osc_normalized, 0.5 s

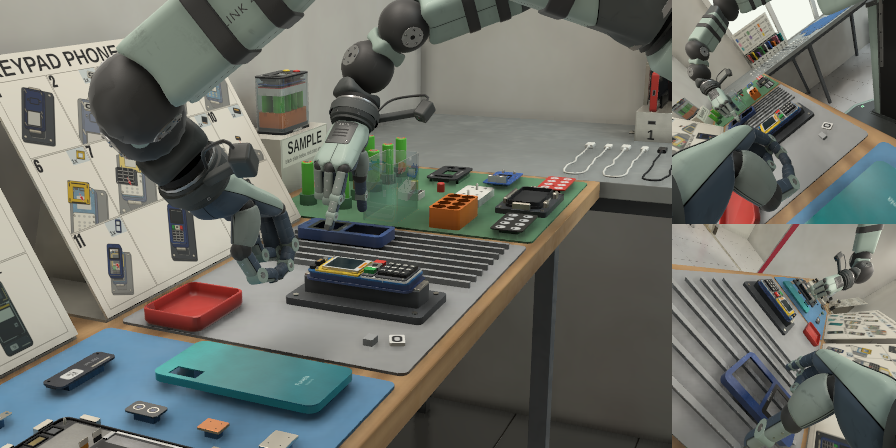R 566 -124 39, 0 1 -100, -1 100 1, 60, tips 12 -10 103, 13 89 104, 5 37 64, -9 34 55. L 475 212 67, -28 0 -96, 1 100 0, 0, tips 15 -33 90, 17 -43 91, 5 -36 58, -8 -35 51. Base. Camera 62 909 354, 43 -86 -28, -90 -44 -2

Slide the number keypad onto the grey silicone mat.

[-0.059, 0.074, 0.118, 0.000, 0.000, 0.000, -0.38, 0.000, 0.049, 0.002, 0.001, -0.020, 0.006, 0.000, 0.000, 0.000, 0.000, 0.000, 0.000, 0.000, 0.000, 0.000, 0.000, 0.000, 0.000, 1.00, 0.000, 0.000, 0.000, 0.000, 0.000, 0.000, 0.000, 0.000, 0.000, 0.000, 0.000, 0.000, 0.000, 0.000, 0.000]
